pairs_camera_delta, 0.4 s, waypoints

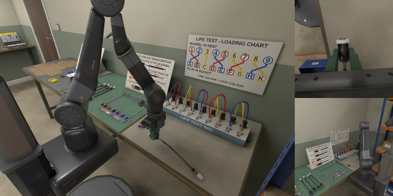R 36 180 745, 3 87 50, 65 -39 65, 22. Base. Camera 605, -2 -86 -51

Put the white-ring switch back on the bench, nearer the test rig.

position x=+22 y=-51 z=-26 rotation rx=-14.0 ry=+16.5 rz=-6.0 grip=-22 | base forward=+0 left=+0 turn_left=+0.0
